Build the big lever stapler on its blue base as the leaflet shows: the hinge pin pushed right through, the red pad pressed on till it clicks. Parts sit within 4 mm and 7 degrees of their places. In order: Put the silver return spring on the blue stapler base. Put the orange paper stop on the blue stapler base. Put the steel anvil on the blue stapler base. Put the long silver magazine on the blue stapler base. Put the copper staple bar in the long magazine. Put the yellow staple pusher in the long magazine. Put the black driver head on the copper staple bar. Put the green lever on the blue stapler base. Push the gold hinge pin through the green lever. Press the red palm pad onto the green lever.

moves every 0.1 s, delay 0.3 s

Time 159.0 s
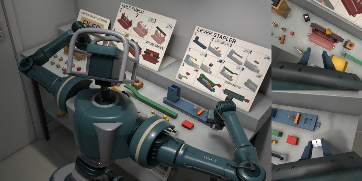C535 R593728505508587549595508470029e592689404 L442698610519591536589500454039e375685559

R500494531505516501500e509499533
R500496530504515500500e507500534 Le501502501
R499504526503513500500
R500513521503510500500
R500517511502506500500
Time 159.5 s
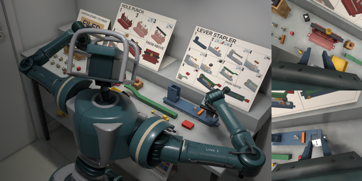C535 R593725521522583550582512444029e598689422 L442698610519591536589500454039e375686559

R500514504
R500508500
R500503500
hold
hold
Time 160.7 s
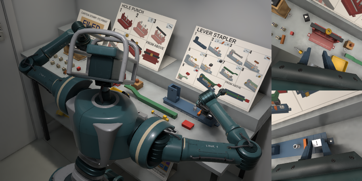C535 R593733527527582550576514436029e598693428 L442698610519591536589500454039e375685559

R501502498494501500500
R501503500488502501500
R501505501484501501500
R501506502485501501500
R501504502491501501500
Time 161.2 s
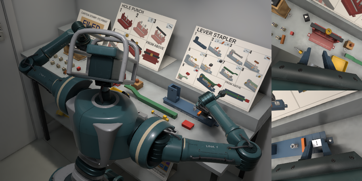C535 R593735527527585545575510435029e598693432 L442698610519591536589500454039e375685559

R500502501497500500500
hold
hold
hold
hold
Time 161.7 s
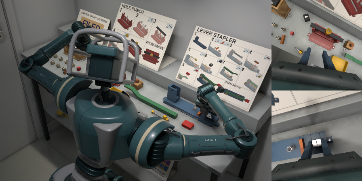C535 R594736527527592529574500433029e598691440 L442698609519591536589500454039e375685559

hold
R500500500
R500499500500500500511
hold
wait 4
R497485500500498500500
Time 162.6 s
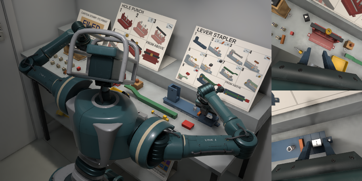C535 R594736527527592529574500433040e598691440 L442698610519591536589500454039e375685559

R493472500500496500500
R483474500500491500500
R475485500500485500503
R471493500500482499500
R470497500500482499500e500496499
R469499500500482500500
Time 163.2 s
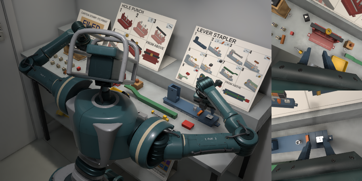C535 R587727527523592533583500444043e598688440 L442698610519591536589500454039e375685559

R469499500500481501500
R469500500500481500500
R470499500500482500503
R470499500499482500500
R470499500500482500500
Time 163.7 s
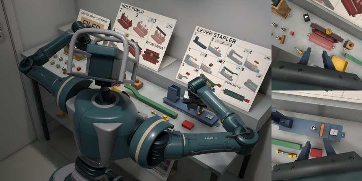C535 R570725527510591539597499475043e598687440 L442698610519591536589500454039e375685559

R469500500500482500500
R470500500500482500500
R470499501500482500500
R470499500500482500503
R469499500500482500500
